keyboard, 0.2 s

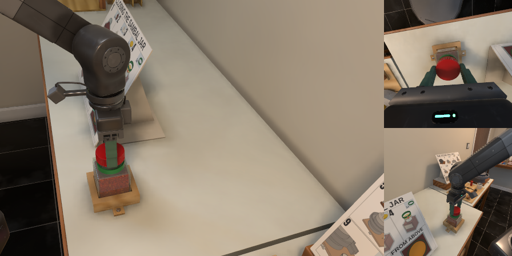R -131 505 588, 0 100 0, -30 0 95, 58. Base. Camera 628, 5 59 81, 100 -8 0

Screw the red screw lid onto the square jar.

> d1 e3 x6
